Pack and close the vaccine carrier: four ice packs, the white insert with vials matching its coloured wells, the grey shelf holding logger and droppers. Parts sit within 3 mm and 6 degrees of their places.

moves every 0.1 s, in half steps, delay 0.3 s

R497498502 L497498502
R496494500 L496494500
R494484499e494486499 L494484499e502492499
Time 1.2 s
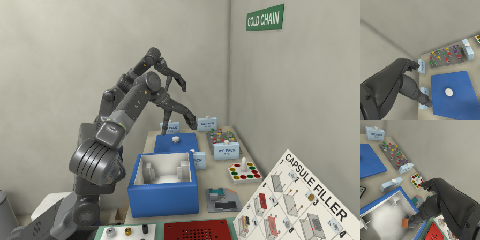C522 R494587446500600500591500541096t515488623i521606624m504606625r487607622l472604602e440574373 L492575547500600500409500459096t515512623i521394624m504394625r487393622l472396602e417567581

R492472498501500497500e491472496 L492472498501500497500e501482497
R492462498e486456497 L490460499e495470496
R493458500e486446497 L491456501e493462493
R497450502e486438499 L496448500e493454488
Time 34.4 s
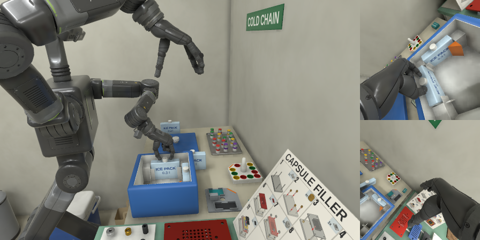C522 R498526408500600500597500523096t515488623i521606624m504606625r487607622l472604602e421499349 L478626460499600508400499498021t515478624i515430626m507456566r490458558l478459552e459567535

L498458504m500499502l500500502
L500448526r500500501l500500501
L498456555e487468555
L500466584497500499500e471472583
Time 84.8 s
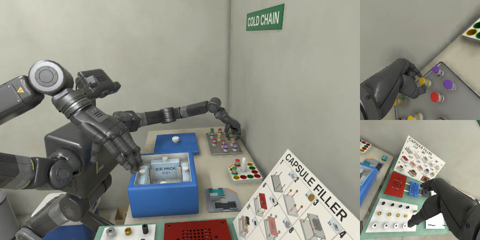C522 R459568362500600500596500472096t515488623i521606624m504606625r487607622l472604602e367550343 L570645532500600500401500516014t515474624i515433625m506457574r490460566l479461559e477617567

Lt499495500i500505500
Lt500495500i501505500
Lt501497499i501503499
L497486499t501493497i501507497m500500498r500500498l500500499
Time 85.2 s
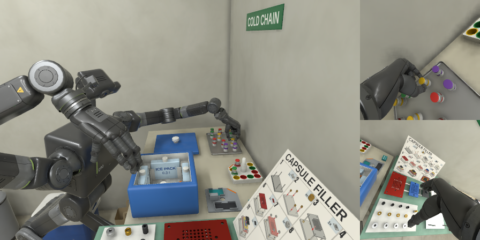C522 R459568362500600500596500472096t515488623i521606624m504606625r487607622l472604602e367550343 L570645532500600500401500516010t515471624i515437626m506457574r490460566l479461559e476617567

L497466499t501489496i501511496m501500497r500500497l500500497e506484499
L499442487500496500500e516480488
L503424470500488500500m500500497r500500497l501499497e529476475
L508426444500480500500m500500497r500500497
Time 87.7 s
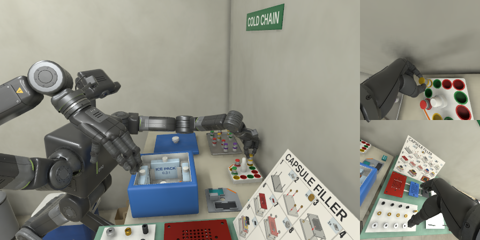C522 R459568362500600500596500472096t515488623i521606624m504606625r487607622l472604602e367550343 L577640477500600500414500448009t515470624i515439625m507455562r490457556l478458550e501613518

hold
L499500503502500499500
L499504503503500498500
L498512501
L498518501
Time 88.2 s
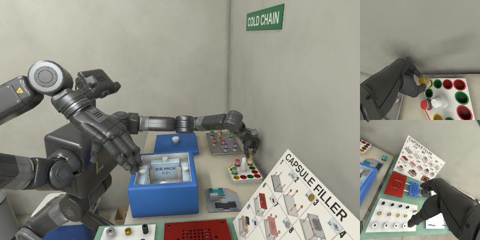C522 R459568362500600500596500472096t515488623i521606624m504606625r487607622l472604602e367550343 L577640477500600500414500448009t515470624i515439625m507455562r490457556l478458550e501613518

L498522501
L499518503t501492499i501508498
L499510503t500497499i500503499
L499504503t500501500i500499500
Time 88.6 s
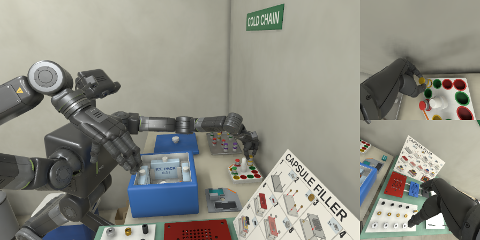C522 R459568362500600500596500472096t515488623i521606624m504606625r487607622l472604602e367550343 L578642477501600502414502448009t515470624i515439625m507455562r490457556l478458550e501615518

Lt500501500i500499500
Lt500502500i500498500
Lt500502500i500498500
Lt500503500i500497500
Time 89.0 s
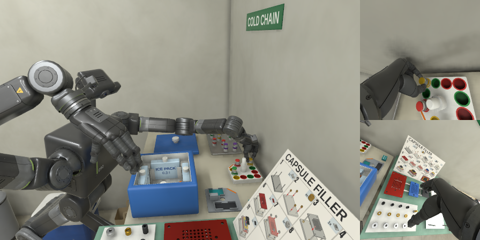C522 R459568362500600500596500472096t515488623i521606624m504606625r487607622l472604602e367550343 L578645477501600502414502448010t515471624i515438625m507455562r490457556l478458550e501616519

Lt500502500i500496500m500500502r500502502l500501501
Lm500502507r500502506l501502505
Lm500502508r500501505l500502504
L497484502t500502500i500498500m500501508r500500503l501502505
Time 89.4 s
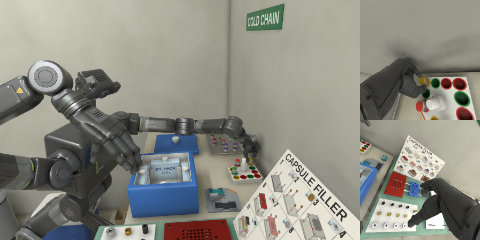C522 R459568362500600500596500472096t515488623i521606624m504606625r487607622l472604602e367550343 L578645477501600502414502448014t515473624i515435625m507455562r490457556l478458550e501616519

L496462505499502498500r500500502l500500503
L489444523499506498500r500500502l500500503
L477444554500510500500m499500502r500500502l501500502e492480559
L467454581500514500500r500500502l501500502e482488589
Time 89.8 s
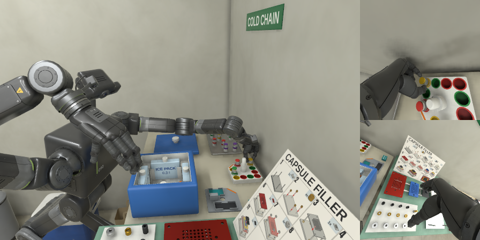C522 R459568362500600500596500472096t515488623i521606624m504606625r487607622l472604602e367550343 L578645477501600502414502448016t515475624i515432625m507457571r490459561l478460555e501616519

L461466597498518501500r500500502
L458482603499520503500r500500502l500500501
L457486606499520503500r500500502
L455494603498520501500
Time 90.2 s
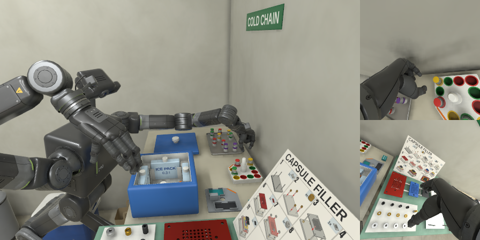C522 R458568361500600500596500472096t515488623i521606624m504606625r487607622l472604602e366550343 L574634487502600501411503454018t515476624i515430625m506457574r490459563l479461558e499612530

L454500605498520501500
L457508599498518501500
L460516592499518503500e427490584
L469524573501514502500
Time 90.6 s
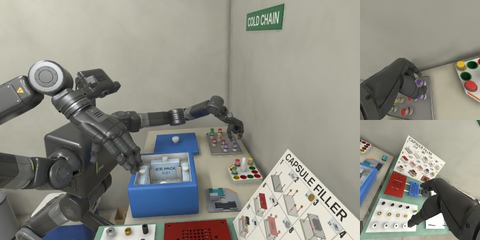C522 R459568362500600500596500472096t515488623i521606624m504606625r487607622l472604602e367550343 L565631509501600500405502468018t515476624i515430625m506457574r490459566l478461559e489614553

L481530545500508500500
L491528520
hold
hold
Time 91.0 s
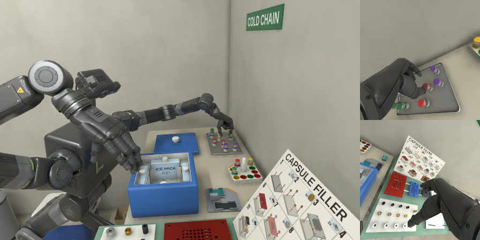C522 R459568362500600500596500472096t515488623i521606624m504606625r487607622l472604602e367550343 L557635528501600500402501480018t515476624i515430625m506457574r490459566l478461559e475613570

hold
hold
hold
hold
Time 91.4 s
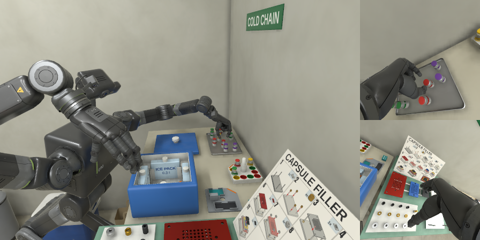C522 R459568362500600500596500472096t515488623i521606624m504606625r487607622l472604602e367550343 L556639530501600500402501481018t515476624i515430625m506457574r490459566l478461559e472613573

L499498498
L498498497
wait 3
L499510498
L499522498501502502500t500498500i499502500
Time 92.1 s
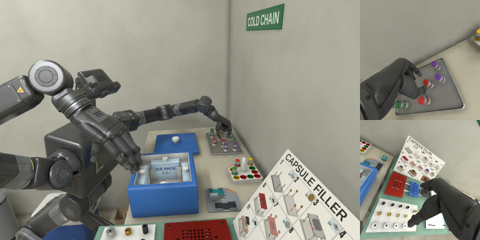C522 R459568362500600500596500472096t515488623i521606624m504606625r487607622l472604602e367550343 L556639530501600500402501481018t515476624i515430625m506457574r490459566l478461559e472613572

L499528498t500496500i499504500
L500526500i500505500
L498516501t500496500i500505500
Lt500497500i500505500
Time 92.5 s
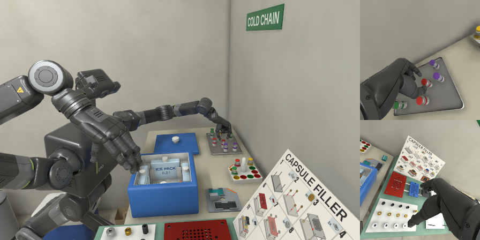C522 R459568362500600500596500472096t515488623i521606624m504606625r487607622l472604602e367550343 L556642530500600500402500482017t515475624i515431625m506457574r490459566l478461559e472614572

L497498499t500497500i500505500
Lt500497500i501506500
Lt500499500i500503499
Lt501494499i501506498m500500498r500500498l501500499
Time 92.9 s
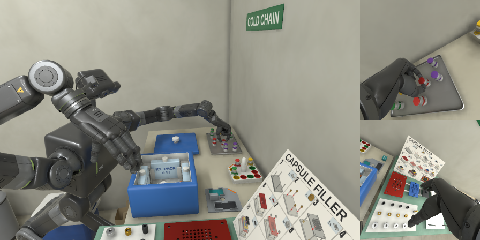C522 R459568362500600500596500472096t515488623i521606624m504606625r487607622l472604602e367550343 L556645530500600500402500482010t515471624i515437626m506457574r490459566l478461559e471615573

Lt501489497i501510496m500500497r500500497l501500497
L500486500t501488497
L499464498t501487497i502511497m500500497r500500497l501500497
L501438490500498500500m500500497r500500497
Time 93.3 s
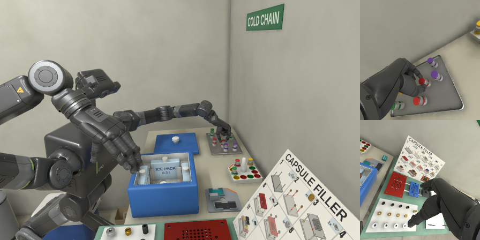C522 R459568362500600500596500472096t515488623i521606624m504606625r487607622l472604602e367550343 L556645530500600500402500482009t515471624i515439625m506456573r490459565l479461559e471615573

L504420476500496500500m500500497l500500498
L512420455500490500500m500500497r500500497l500500498
L520436429500486500500
L525458410500482500500m500500497r500499497l500499498e570486419
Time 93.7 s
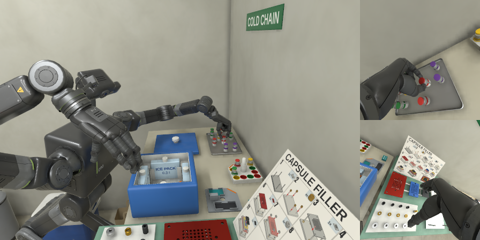C522 R459568362500600500596500472096t515488623i521606624m504606625r487607622l472604602e367550343 L556637528500600500402500481007t515469624i516439626m506456569r490460561l479461555e473614571

L527472399500480500500e568486412
L527484399500480500500m500500497r500499498l500499498e560488407
L529494398500480500500
L529498398502478499500
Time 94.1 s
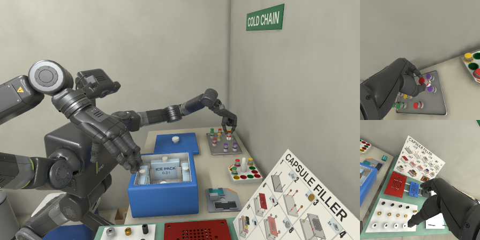C522 R459568362500600500596500472096t515488623i521606624m504606625r487607622l472604602e367550343 L561625513500600500405500470007t515469624i516439626m506456566r490459558l479460553e485612559

L527504399502478499500t502489496m500499498r500499499l500499499
L527508399499480498500
L528514401499480498500
L528520401500480500500
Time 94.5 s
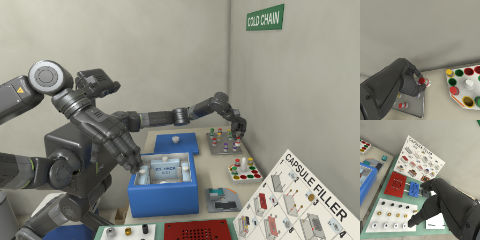C522 R459568362500600500596500472096t515488623i521606624m504606625r487607622l472604602e367550343 L567624491499600500410499456007t515469624i516439626m506456564r490459557l478459551e497609538

L527524402500480500500
L525532407501482497500
L524538420501484497500
L517542440499488498500
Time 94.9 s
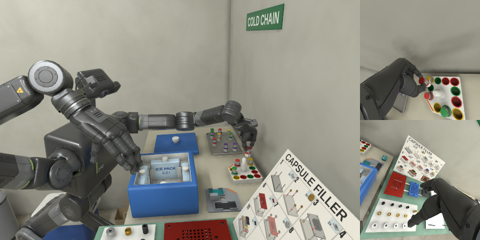C522 R459568362500600500596500472096t515488623i521606624m504606625r487607622l472604602e367550343 L574628470499600500418499443008t515469624i516439626m506455562r490458556l478458551e502607514

L509540469499492498500
L504532491
hold
L499502503
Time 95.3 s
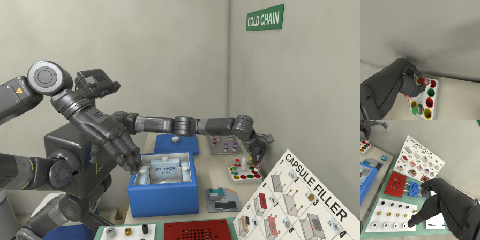C522 R458569361500600500596500472096t515488623i521606624m504606625r487607622l472604602e367550343 L578636454499600500424500435008t515469624i516439626m506455562r490458556l478458551e500604490

hold
hold
hold
hold
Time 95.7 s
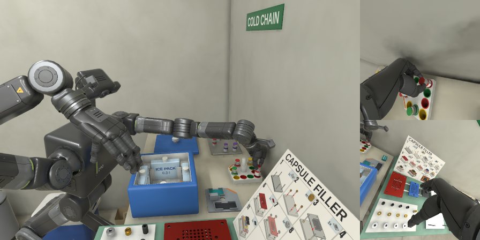C522 R459568362500600500596500472096t515488623i521606624m504606625r487607622l472604602e367550343 L579640453500600500425500434008t515469624i516439626m506455562r490458556l478458551e500605488

L498498504
hold
hold
hold
L498498504502500499500
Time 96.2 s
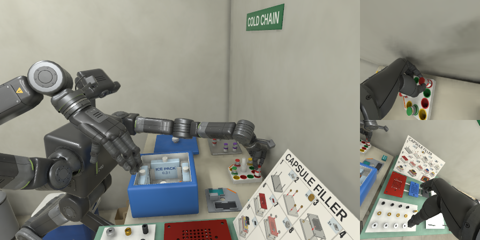C522 R459568361500600500596500472096t515488623i521606624m504606625r487607622l472604602e367550343 L579640453500600500425500434008t515469624i516439626m506455562r490458556l478458551e500605488

L498500504
L498502504503502498500
L498502504503502498500
L498510504
L498516504
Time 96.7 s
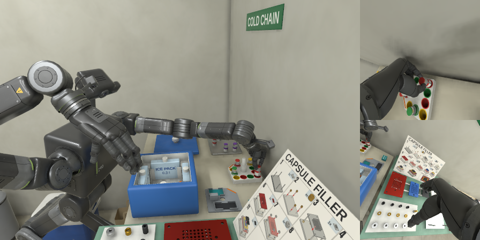C522 R459568361500600500596500472096t515488623i521606624m504606625r487607622l472604602e367550343 L578640454500600501425501434008t515469624i516439626m506455562r490458556l478458551e500606488

L498520504
L499518503t502492498i501509497r500499500
L498510501t500497499i500503499
L498504501t500501500i500499500r500501500
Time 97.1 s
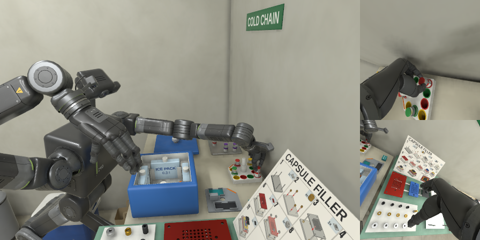C522 R458568361500600500596500472096t515488623i521606624m504606625r487607622l472604602e367550343 L578642454501600503424503435008t515469624i516439626m506455562r490458556l478458551e500607489

Li500499500r500501500
Lt500502500i500498500
Lt500502500i500498500
Lt500505500i500494500m500500502r500500501l500501501
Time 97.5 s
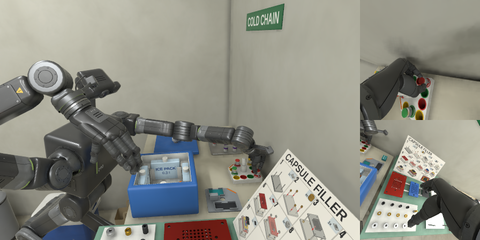C522 R459568361500600500596500472096t515488623i521606624m504606625r487607622l472604602e367550343 L578645454501600503424503435009t516470624i516438626m506455562r490458556l478458551e500609489

Lt500504500i500495500r500502503
Lt500501500m500501507r500501506l500501504
Lm500500506
Lt500500501m500500506r500500503l501501506
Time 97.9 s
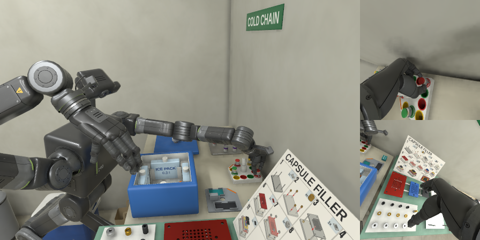C522 R459568361500600500596500472096t515488623i521606624m504606625r487607622l472604602e367550343 L578645454501600503424503435016t515474624i516433626m506455563r490458557l478459551e500609489

L498480504t499502501i499499500m500499503r500500502e502484503
L497454507m500500502r500500502l501501504
L492434526500504500500t500501500m500500502
L484430554500508500500r500500502
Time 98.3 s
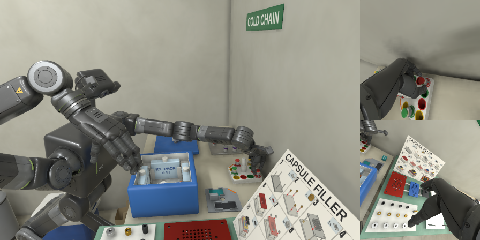C522 R459568361500600500596500472096t515488623i521606624m504606625r487607622l472604602e367550343 L578645454501600503424503435017t515475624i516431626m506456570r491460562l478460557e500609489

L480440585500512500500m500500502
L475458600498514501500r500500502
L472472607498516501500
L472480607498516501500m500501501e488512618
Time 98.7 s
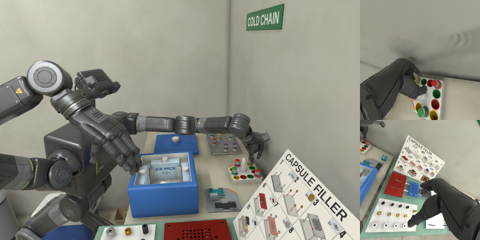C522 R458568361500600500596500472096t515488623i521606624m504606625r487607622l472604602e367550343 L576632461502600503422503438019t515476625i515430626m506456572r491460565l479461559e502605497

L473488608499516503500e479510616
L473492608499516503500e471512609
L471498609498516501500e463514607
L471498609498516501500
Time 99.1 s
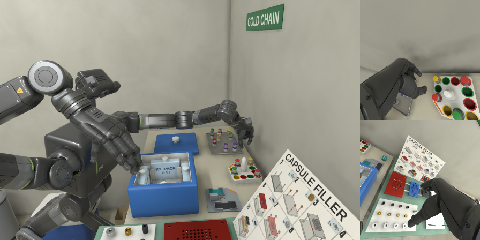C522 R459568362500600500596500472096t515488623i521606624m504606625r487607622l472604602e367550343 L571627483502600502415503447019t515476625i515430626m506456574r491460566l479461559e501608522

L472502607499516503500
L472506607501516502500
L472508607500516500500
L472510607498516501500
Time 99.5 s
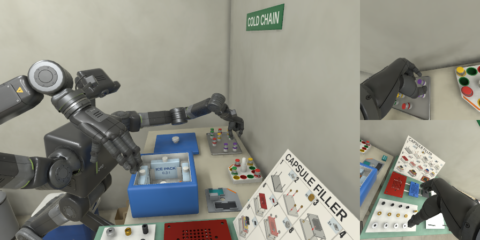C522 R459568362500600500596500472096t515488623i521606624m504606625r487607622l472604602e367550343 L565627506501600501410502457019t515476625i515430626m506457574r491460566l479461559e494611545

L472514607498516501500
L472518604498516501500
L473520598500516500500
L475524590500514500500
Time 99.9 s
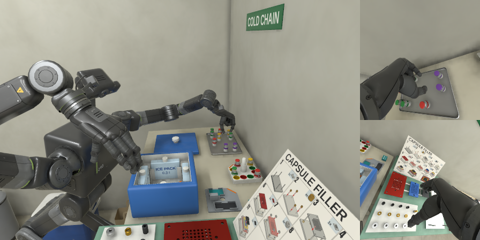C522 R459568362500600500596500472096t515488623i521606624m504606625r487607622l472604602e367550342 L559629529501600501405501468019t515476625i515430626m506457574r491460566l479461559e481612564

L481528565500510500500
L489530540500506500500
L496524517
L498510504
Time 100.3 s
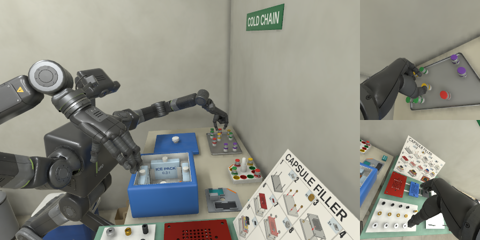C522 R459568362500600500596500472096t515488623i521606624m504606625r487607622l472604602e367550343 L554635549500600500402501479019t515476625i515430626m506457574r491460566l479461559e465609578

hold
hold
hold
hold
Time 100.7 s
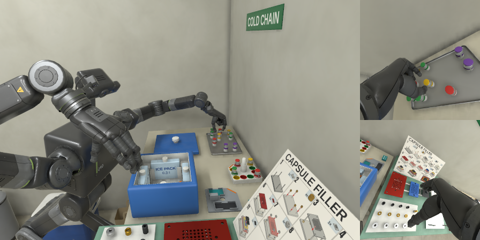C522 R459568362500600500596500472096t515488623i521606624m504606625r487607622l472604602e367550343 L554639552501600500402501481019t515476625i515430626m506457574r491460566l479461559e460608581

L499498498
L500498496
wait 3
L499510498
L500522500498500501500t500496500i500505500
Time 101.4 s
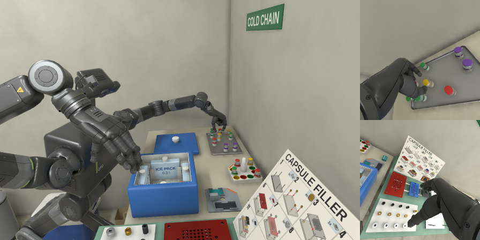C522 R459568362500600500596500472096t515488623i521606624m504606625r487607622l472604602e367550343 L554639552500600500402500481019t515476625i515430626m506457574r491460566l479461559e460608581

L500530500t500494500i500507500
L500526500i501507500
L497516499t500495500i501507500
Lt500495500i501507500
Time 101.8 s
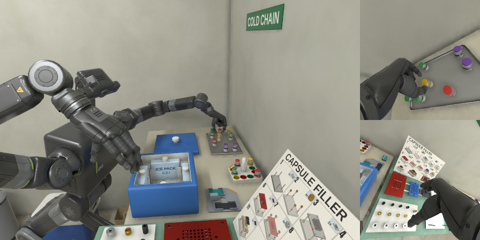C522 R458568362500600500596500472096t515488623i521606624m504606625r487607622l472604602e367550343 L554641552500600500402500481018t515476625i515430626m506457574r491460566l479461559e460609581

Lt500499499i500503499
Lt500494498i500507497m500500499r500500499l500500499
Lt501490497i501510496m500500497r500500497l500500497
Lt501487496i502511496
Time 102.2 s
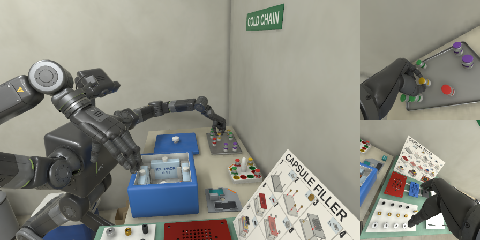C522 R459568362500600500596500472096t515488623i521606624m504606625r487607622l472604602e367550343 L554645552500600499402500481009t515470625i516438627m506457574r491460566l479461559e459609581

Lm500500497r499500497l501500497
L499486498i502511497m500500497r499500497l501499498
L499468498m500500497r500500497l501499498
L500454481500502500500e515494493
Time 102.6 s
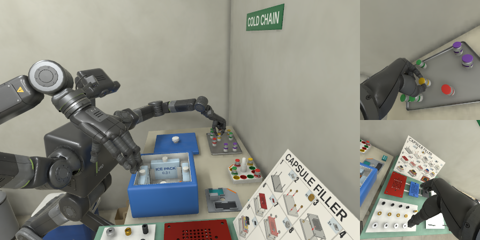C522 R459568362500600500596500472096t515488623i521606624m504606625r487607622l472604602e367550343 L554645552500600499402500481008t515470624i516439625m506457572r491460564l479461557e459609581

L500450453t501489497m500500497r500499497l500500498
L500454427501504502500
L501462410500506500500m500500497r500499497l500500498
L501470398500506500500
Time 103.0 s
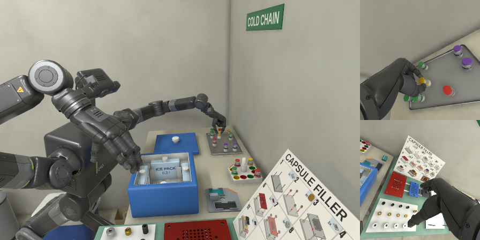C522 R458568362500600500596500472096t515488623i521606624m504606625r487607622l472604602e367550343 L554640551500600499402500481007t515469624i516439626m507456569r490460561l479460555e460608581

L501476394500504500500m500500497r500499498l500499498
L501478394500504500500
L501482394500506500500
L501484394500506500500m500499499r499499499l500499500e555502440
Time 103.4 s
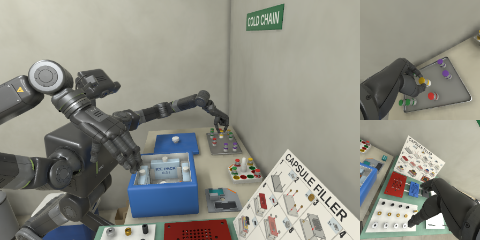C522 R459568362500600500596500472096t515488623i521606624m504606625r487607622l472604602e367550343 L554632533500600499401499485007t515469624i516439626m507456565r490459558l479460552e470611574

L501488394500506500500e554500434
L501488394500506500500e551498431
L501492394500506500500e548498429
L501494394500506500500
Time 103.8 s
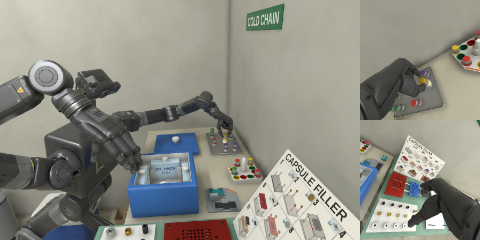C522 R459568362500600500596500472096t515488623i521606624m504606625r487607622l472604602e367550343 L555629511499600500401499488007t515469624i516439626m507456563r490458556l478459551e483613562

L501494394498506501500
L499498395
L499502395500504500500
L501506398500506500500
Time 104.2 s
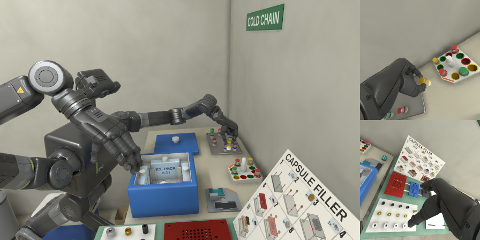C522 R459568362500600500596500472096t515488623i521606624m504606625r487607622l472604602e367550343 L555627488499600500400499492008t515469624i516439626m507455563r490457556l478458551e493613547

L500512401499506498500
L499524418499506498500e512502439
L500534446
L499542472
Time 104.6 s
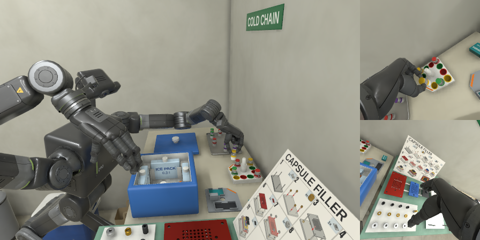C522 R459568362500600500596500472096t515488623i521606624m504606625r487607622l472604602e367550343 L556628466498600500400498496008t515469624i516439626m507455563r490457556l478458551e499612529

L499546491
L498532501
L498514504
hold
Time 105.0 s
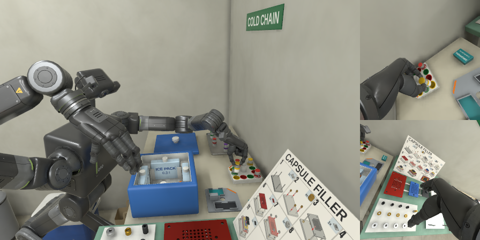C522 R458568361500600500596500472096t515488623i521606624m504606625r487607622l472604602e367550343 L556635452499600500400499499008t515469624i516439626m507455563r490457556l478458551e501615520

hold
hold
hold
hold
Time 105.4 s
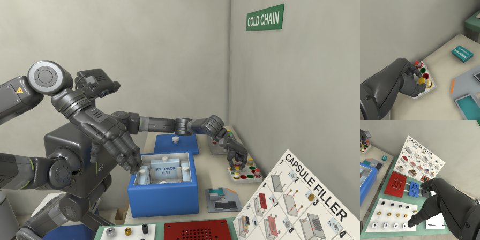C522 R458568362500600500596500472096t515488623i521606624m504606625r487607622l472604602e367550343 L556640452499600499400499499008t515469624i516439626m507455563r490457556l478458551e500617521

hold
L499498506
hold
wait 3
L497500502501500497500
